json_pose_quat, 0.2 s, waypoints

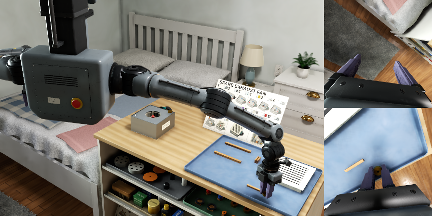R 43 -817 44, 0 -1 -100, -72 -69 1, 22. L 331 400 181, 1 0 -100, 0 -100 0, 94. Base. Camera -1196 -618 1004, 88 18 -44, 21 -98 2
{"right": {"position": [0.043, -0.817, 0.044], "rotation": [0.005, 0.920, -0.392, 0.004], "gripper": 0.022}, "left": {"position": [0.331, 0.400, 0.181], "rotation": [0.000, 1.000, -0.001, 0.003], "gripper": 0.094}, "base": [0.000, 0.000, 0.000]}

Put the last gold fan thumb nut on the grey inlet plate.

{"right": {"position": [0.067, -0.779, 0.057], "rotation": [0.001, 0.942, -0.335, 0.001], "gripper": 0.000}, "left": {"position": [0.331, 0.401, 0.181]}}
